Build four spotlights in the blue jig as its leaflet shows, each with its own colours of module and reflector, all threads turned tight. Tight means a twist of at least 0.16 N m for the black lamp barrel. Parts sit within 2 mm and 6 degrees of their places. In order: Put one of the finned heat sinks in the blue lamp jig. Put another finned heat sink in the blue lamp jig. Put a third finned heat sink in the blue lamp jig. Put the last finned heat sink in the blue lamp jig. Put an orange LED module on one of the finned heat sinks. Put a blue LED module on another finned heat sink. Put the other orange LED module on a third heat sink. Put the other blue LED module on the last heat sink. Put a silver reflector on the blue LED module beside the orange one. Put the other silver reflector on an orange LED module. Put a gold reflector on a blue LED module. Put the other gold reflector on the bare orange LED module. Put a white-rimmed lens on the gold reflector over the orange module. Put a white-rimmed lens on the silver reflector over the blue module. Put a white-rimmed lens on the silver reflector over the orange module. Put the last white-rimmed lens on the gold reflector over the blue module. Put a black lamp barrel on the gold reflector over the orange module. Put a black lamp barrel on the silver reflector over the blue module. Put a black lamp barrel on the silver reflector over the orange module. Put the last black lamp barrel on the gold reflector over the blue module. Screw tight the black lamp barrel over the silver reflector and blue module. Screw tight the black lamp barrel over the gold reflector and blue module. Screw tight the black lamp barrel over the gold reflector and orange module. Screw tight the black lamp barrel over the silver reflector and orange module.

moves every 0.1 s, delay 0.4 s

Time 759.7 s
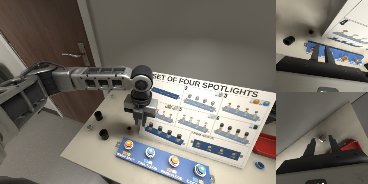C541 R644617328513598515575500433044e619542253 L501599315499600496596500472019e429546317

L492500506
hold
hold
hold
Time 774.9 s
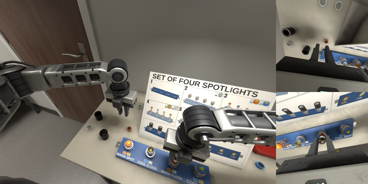C541 R534606284500600500595500467025e605545270 L485599326500600499595500468019e414544312

R501503500
R501505500
R501506500
R500505500
R500504500
R500504500
hold
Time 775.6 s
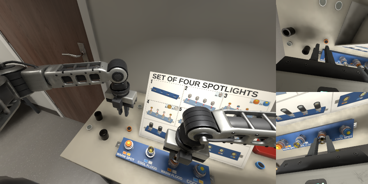C541 R535607284500600500595500467025e605545269 L485599326500600499595500468019e414544312

hold
R500502500500500500515
hold
hold
hold
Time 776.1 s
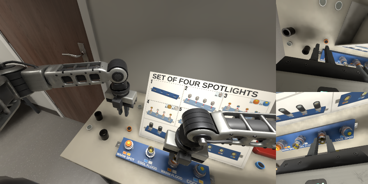C541 R535608284500600500595500467025e605546269 L485599326500600499595500468019e414544312

R501494499
R502483499499499500500
R509479495498497501500
R521483487496494501500
